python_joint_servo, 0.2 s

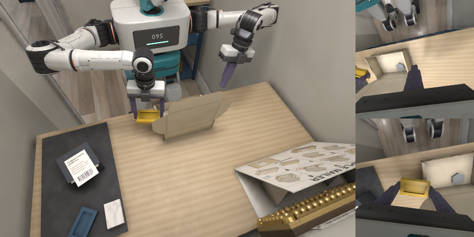R joints 111 32 -94 107 -77 92 -89, 435 -116 109, 11 -4 -99, 29 96 0, 94. L joints 116 65 -88 118 -69 91 -125, 397 229 163, 16 -21 -96, 5 98 -20, 0. Torso joints 227. Base. Camera 867 -168 751, -50 21 -84, 31 95 6
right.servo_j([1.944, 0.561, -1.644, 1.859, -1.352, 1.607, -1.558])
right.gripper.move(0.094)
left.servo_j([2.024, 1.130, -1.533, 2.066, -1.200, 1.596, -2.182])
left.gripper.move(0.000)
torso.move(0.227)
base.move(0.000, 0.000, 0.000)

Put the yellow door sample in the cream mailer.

right.servo_j([1.936, 0.421, -1.626, 1.843, -1.359, 1.559, -1.641])
right.gripper.move(0.084)
left.servo_j([2.023, 1.132, -1.533, 2.067, -1.201, 1.594, -2.183])
